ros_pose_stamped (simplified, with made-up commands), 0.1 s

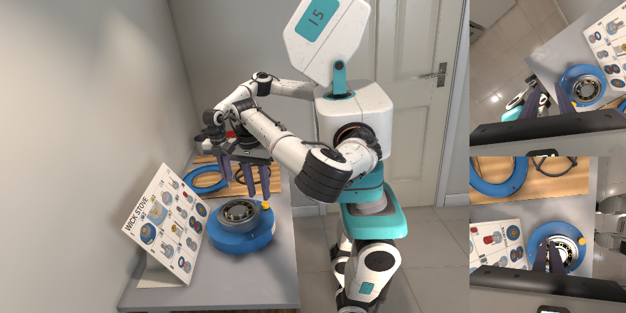R 501 -2 201, -1 -1 -100, -98 18 1, 7. L 330 270 307, -1 0 -100, 92 -38 0, 37. Base. Camera 182 1012 829, 23 -86 -45, -97 -17 -18
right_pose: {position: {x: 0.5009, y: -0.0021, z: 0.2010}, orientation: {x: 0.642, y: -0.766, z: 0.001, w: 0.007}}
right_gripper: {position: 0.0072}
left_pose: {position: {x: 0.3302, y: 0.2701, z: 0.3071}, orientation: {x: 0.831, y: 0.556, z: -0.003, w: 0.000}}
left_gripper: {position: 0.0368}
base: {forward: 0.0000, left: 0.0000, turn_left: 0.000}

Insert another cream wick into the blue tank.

right_pose: {position: {x: 0.5097, y: 0.0563, z: 0.1960}, orientation: {x: 0.643, y: -0.766, z: 0.002, w: 0.001}}
right_gripper: {position: 0.0062}
left_pose: {position: {x: 0.3304, y: 0.2702, z: 0.3071}, orientation: {x: 0.831, y: 0.556, z: -0.004, w: 0.001}}
